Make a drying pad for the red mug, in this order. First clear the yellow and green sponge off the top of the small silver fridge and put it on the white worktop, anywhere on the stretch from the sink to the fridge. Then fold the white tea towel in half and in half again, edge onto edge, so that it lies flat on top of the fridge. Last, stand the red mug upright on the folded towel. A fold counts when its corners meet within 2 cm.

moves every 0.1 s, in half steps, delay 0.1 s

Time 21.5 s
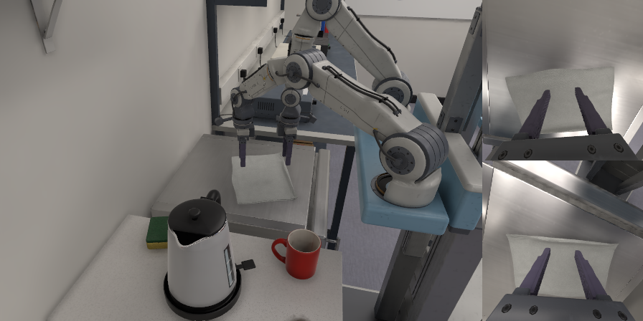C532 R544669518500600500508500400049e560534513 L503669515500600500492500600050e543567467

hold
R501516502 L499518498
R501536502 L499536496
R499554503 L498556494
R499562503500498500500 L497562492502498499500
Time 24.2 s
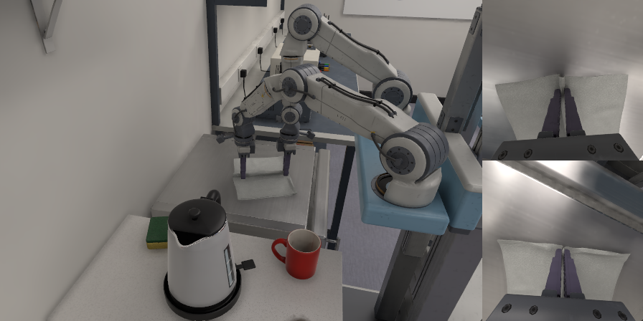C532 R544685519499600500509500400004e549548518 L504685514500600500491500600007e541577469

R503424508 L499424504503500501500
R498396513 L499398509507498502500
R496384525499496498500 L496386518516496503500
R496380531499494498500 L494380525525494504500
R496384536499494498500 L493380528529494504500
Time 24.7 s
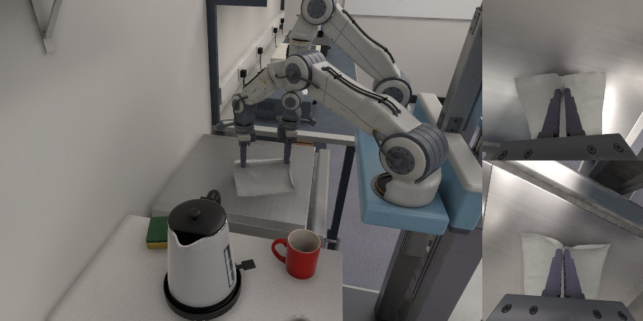C532 R544671521499600500510500400004e559535516 L504671516499600504490496599007e543566466

R496390537500494500500 L493388528529494504500
R496410531 L496406523522496503500
R498430524500496500500 L496430518518496502500
R498458513 L498458511
L498480505
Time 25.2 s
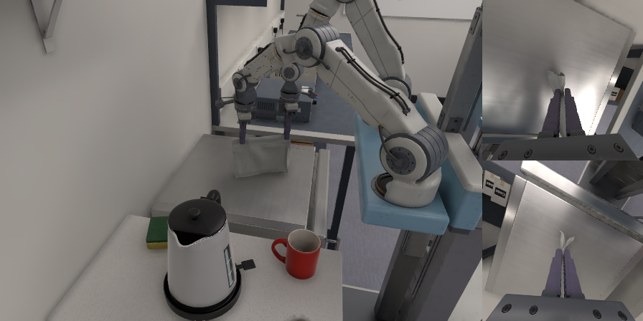C532 R543650528499600500513500401004e576522513 L503650521496598522487478597007e547550460

R501494502
hold
hold
hold
L500500500
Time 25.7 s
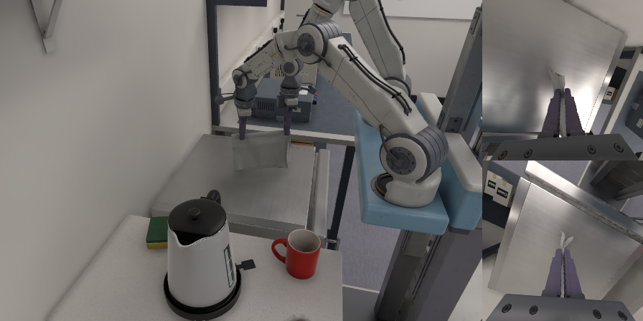C532 R543647529500600500514500401004e578521513 L503647521496597524486476596007e547549459

hold
hold
hold
hold
hold
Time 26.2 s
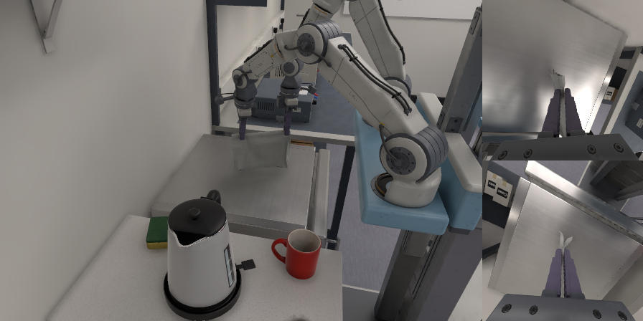C532 R543647529500600500514500401004e578521513 L503647522496597524486476596007e547549459

hold
R503518486 L503518484
R507536468 L507538466
R512548438 L510548435
R516548414 L514548408
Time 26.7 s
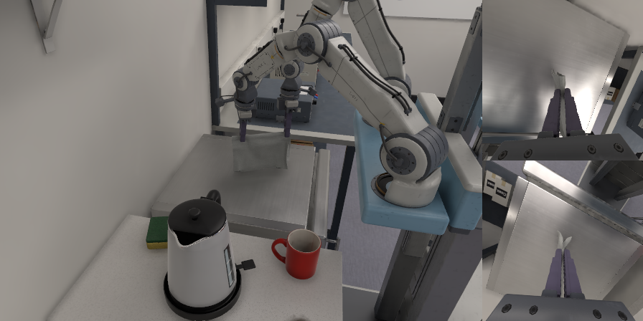C532 R544650527500600500514500401004e577522513 L503650520496597524487476596007e547548458

R520544391 L519544387
R522544379 L522548373498500501500
R524554377 L523558375487500498500
R523566381 L521568382475500496500
R521580393 L518578398464500494500
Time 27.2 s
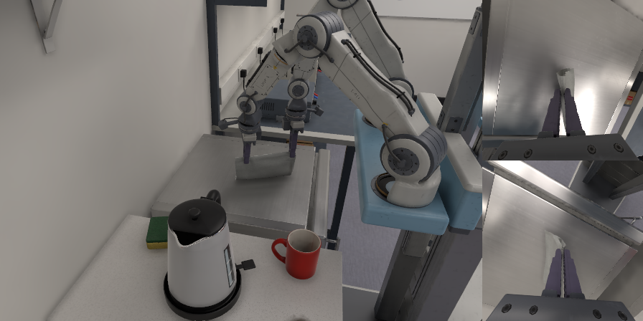C532 R547659506500600500514500401004e568525503 L507660498496597523486477596007e545543451

R520588403 L515582412459500493500
R517590417 L513584423468500494500
R512584428 L512582432
R511568441 L510568439
R510550452 L510550450
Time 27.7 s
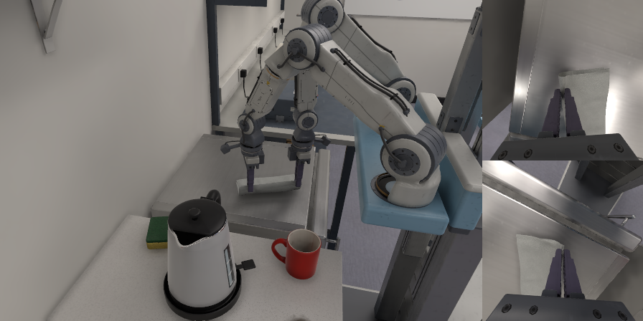C532 R551677486500600500514500401004e553539486 L510677479500600501486499599007e540551453

R507530468 L505530466
R506516481500500500540 L504516482500500500540
R501506491500500500540 L501506491500500500540
R501502496500500500540 L501502497500500500539
R499500498500500500516
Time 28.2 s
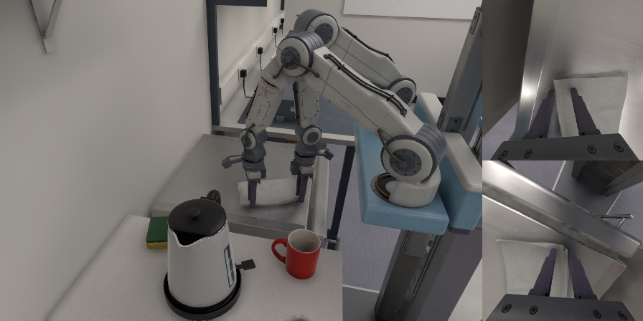C532 R552683480500600500514500401049e549546478 L511683472500600500486500599055e536554452

L500500500
hold
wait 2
R500476500 L501482497498490501500
R499452504 L502464495498480501500
R500426517500496500500 L505440483498468501500
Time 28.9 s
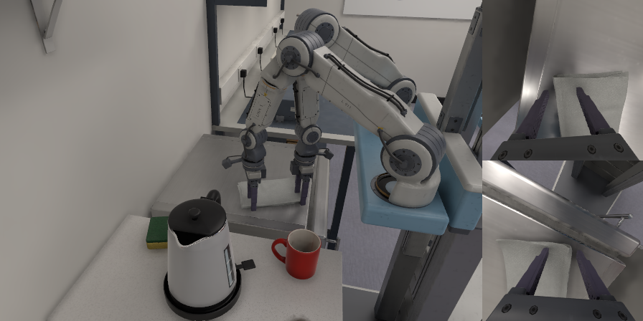C532 R552680479500600500514500401056e551543479 L511681472500600500482500598056e537552451

R501416533500492500504 L508428469496460501497
R501422549500480500500 L509436465496454501500
R503438561500468500505 L511452464496452501500
R501448574500460500500 L509464461496450501500
R501452585500456500504 L511466449496450501500
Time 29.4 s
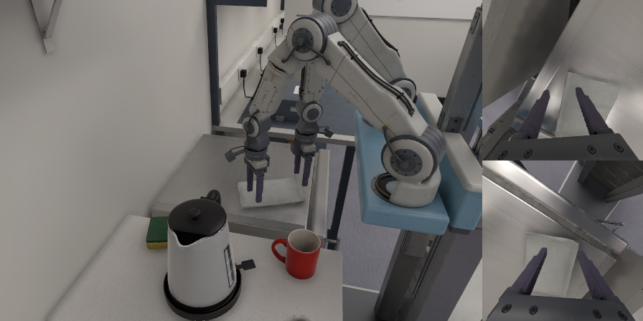C532 R552667488500600500526500403063e561531488 L513670466499600498456502590053e541543447

R502448593500456500500 L514462440494450500500
R503448597499454498503 L517462434494452500497
R501448597499454498500 L519460434496450499500
R501448597502454499503 L518460432496450501500
R501448597502454499500 L518460432496450501500
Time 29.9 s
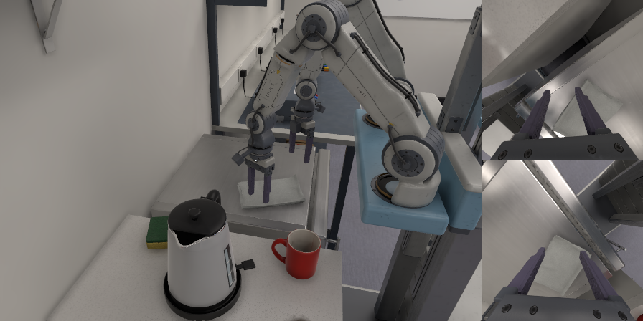C532 R552656507500600499555499416073e571523503 L516663454500600495427504568050e544535439

R504448599502454499503 L518460432494452502500
R502448599500454500500 L518460432494450500500
R503450597500454500503 L518460432494450500497
R501452591502456499500 L518460432496450501500
R502456582502460499500 L520460431496452501500
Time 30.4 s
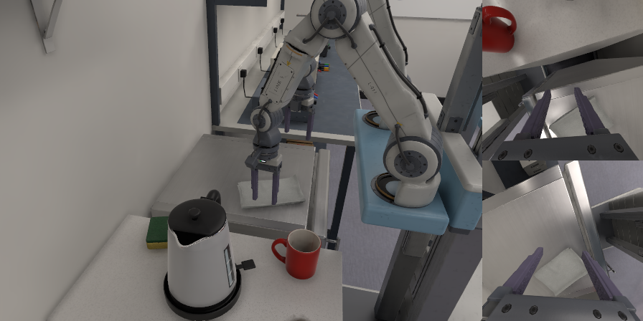C532 R553645529500600499580499441079e585518512 L520654438502600492406505535047e550526428

R501464568503470501500 L519462434496452501500
R502474548500478500500 L517464436496450499500
R501486527 L516468439496450499500
R500492513500494500500 L517470441494450500497
R499498504 L516474443494452502500
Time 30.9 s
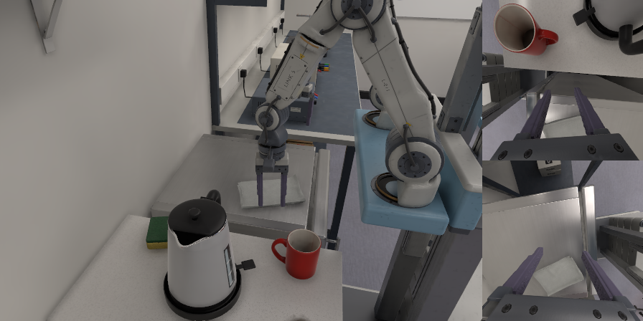C532 R553640538500600499588500453079e589517514 L523647426504599490400505503047e555521421

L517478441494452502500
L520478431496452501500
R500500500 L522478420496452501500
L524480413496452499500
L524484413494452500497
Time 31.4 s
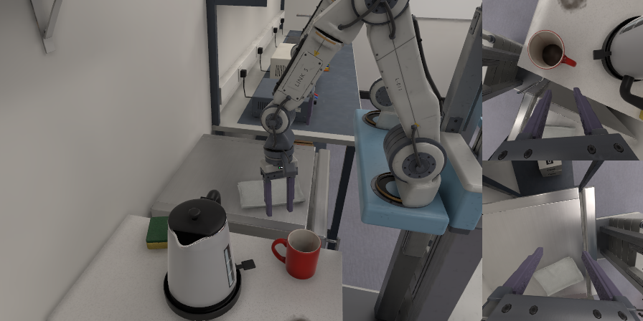C532 R553640538500600500589500454079e589517514 L527642411507599490406503466044e562517411

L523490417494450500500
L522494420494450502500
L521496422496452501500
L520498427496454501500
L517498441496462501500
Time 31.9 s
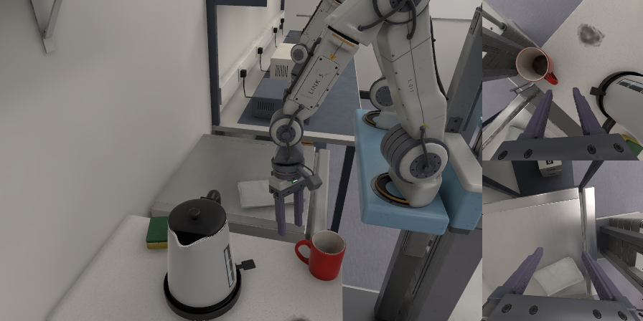C532 R553640538500600500589500454079e589517514 L531640396510599490421501438041e564516405

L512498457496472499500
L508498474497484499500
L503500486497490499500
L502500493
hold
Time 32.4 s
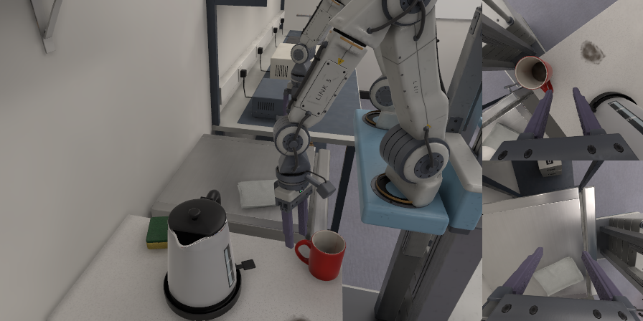C532 R553640538500600500589500454079e589517514 L533640388512599490433500426041e565515402

hold
hold
L512500498499494498500
L526502495495486493500
L544504493493476488500
L557506492490470484500
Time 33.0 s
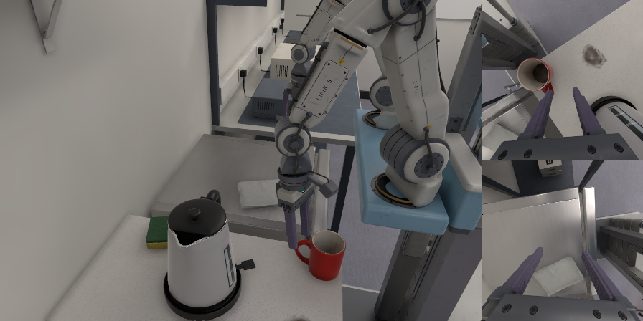C532 R553640538500600500589500454079e589517514 L537640387516598488438501421041e565516401

L565506491489464483500
L569508490489462481500
L562516490489464483500
L555528493490470484500
L537550495494480489500
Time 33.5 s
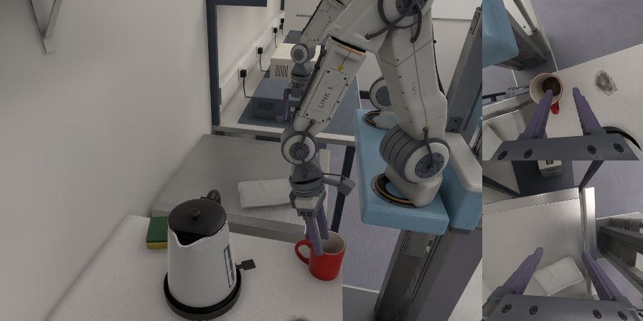C532 R553640538500600500589500454079e589517514 L550643386530594487459501409041e562517400

L520568497
L508574499
L503564501
L501544502
L500524500
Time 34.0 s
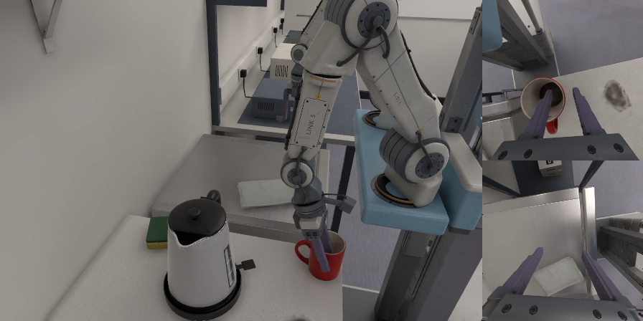C532 R553640538500600500589500454079e589517514 L552655385534593487464501407041e549524397

hold
hold
hold
L500500500500500500460
hold
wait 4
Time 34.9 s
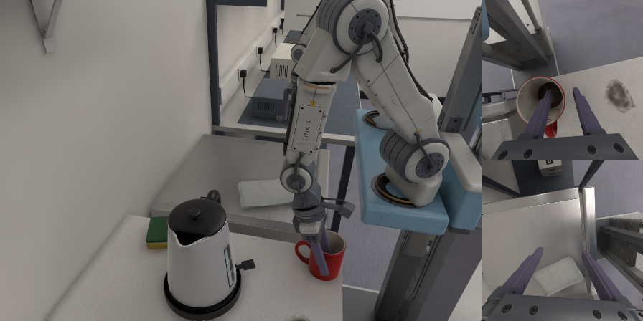C532 R553640538500600500589500454079e589517514 L552657385533593487464500407041e546526396

hold
hold
hold
hold
L494482502
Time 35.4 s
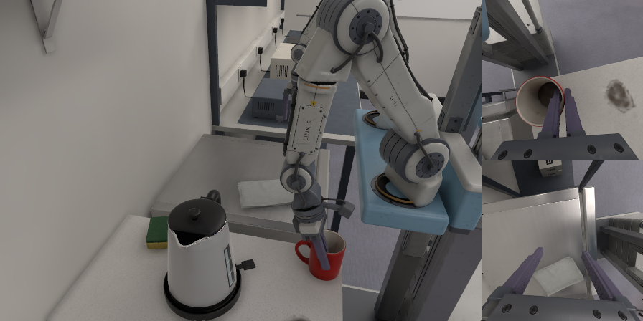C532 R553640538500600500589500454079e589517514 L552657385534593488464501407008e546526396

L489466506
L482454509
L479456512
L482468509
L489482506500500500500
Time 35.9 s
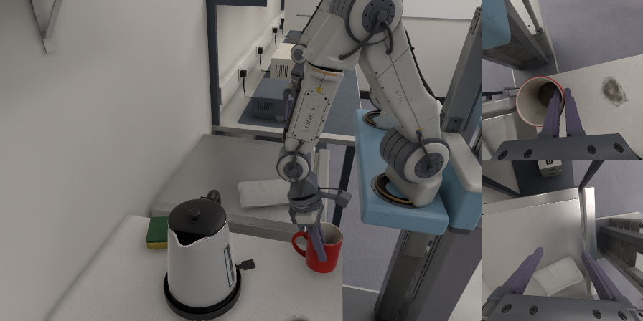C532 R553640538500600500589500454079e589517514 L549650387533593487464500407007e552522399

hold
hold
hold
L494498524
L489496551
L478496587
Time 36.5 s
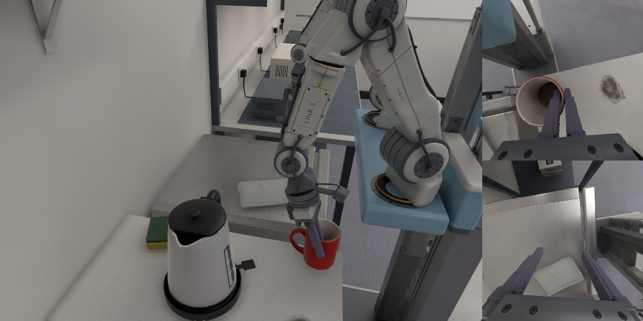C532 R553640538500600500589500454079e589517514 L548649389533593487464500407007e553521402

L474496611
L470498628
L470498636
L469500639
L469502639
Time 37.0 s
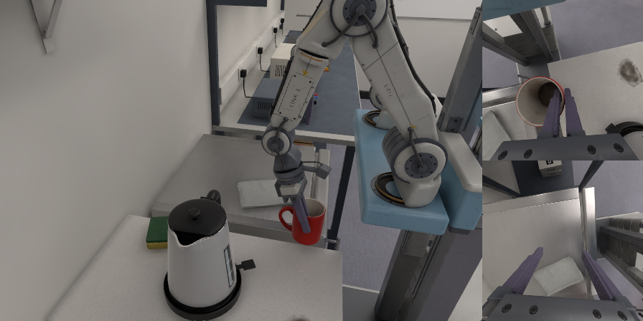C532 R553640538500600500589500454079e589517514 L543649409533593486463499407007e551522413

L467508639
L467512639
L469518637
L469522637
L469528637
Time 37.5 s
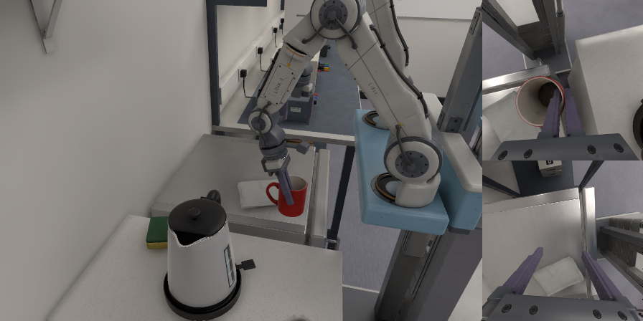C532 R553640538500600500589500454079e589517514 L536651440533593486463499407007e547530433

L469530637
L468532635
L469532632
L470536623
L475540607
